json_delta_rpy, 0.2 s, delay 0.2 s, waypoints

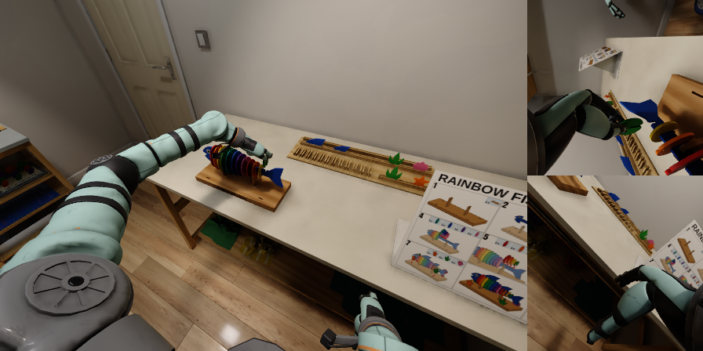R 323 -59 823, 0 0 -100, 100 0 0, 81, tips 13 -11 103, 18 88 105, 3 89 106. L 609 349 953, 59 -3 -81, 0 100 -4, 1, tips 13 -33 105, 17 -46 106, 4 -47 106. Base. Head 30 37. Camera 125 45 1392, 62 40 -68, 50 -87 -5

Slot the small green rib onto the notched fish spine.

{"right": {"position": {"x": -0.2, "y": 0.0, "z": 0.1}, "rotation": {"roll": 0.0, "pitch": -0.3, "yaw": 0.4}, "thumb": {"thumb_x": -0.1, "thumb_y": 0.1, "thumb_z": -0.5}, "index": {"index_x": 0.0, "index_y": 0.9, "index_z": -0.1}, "middle": {"middle_x": 0.1, "middle_y": -0.7, "middle_z": -0.1}}, "left": {"position": {"x": -1.0, "y": 1.3, "z": -10.6}, "rotation": {"roll": 0.2, "pitch": 0.0, "yaw": -0.2}, "grip": 0.00, "thumb": {"thumb_x": 0.5, "thumb_y": -5.6, "thumb_z": -1.8}, "index": {"index_x": -0.3, "index_y": 3.8, "index_z": -1.4}, "middle": {"middle_x": -0.8, "middle_y": 1.3, "middle_z": -1.0}}, "base": {"forward": -0.1, "left": -0.6, "turn_left": 0.0}, "head": {"pan": -0.5, "tilt": 0.0}}
